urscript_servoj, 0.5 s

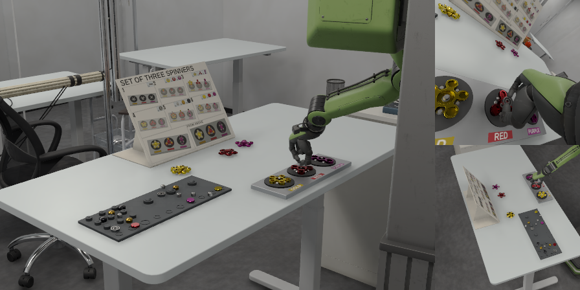R joints -17 36 80 -40 53, 338 -489 42, -7 -11 -99, 80 -61 1, 8, tips 18 30 107, 18 62 108, 6 45 64, -10 42 57. Torso joints 908. Camera -287 1113 668, 47 -82 -32, -87 -50 0
servoj([-0.2987, 0.6260, 1.3920, -0.7047, 0.9167])
rq_move(234)
set_thumb([0.018, 0.030, 0.107])
set_index([0.018, 0.062, 0.108])
set_middle([0.006, 0.045, 0.064])
set_ring([-0.010, 0.042, 0.057])
set_torso([0.908])

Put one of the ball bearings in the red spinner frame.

servoj([-0.2922, 0.6236, 1.3716, -0.6986, 0.9113])
rq_move(255)
set_thumb([0.018, 0.033, 0.105])
set_index([0.019, 0.057, 0.106])
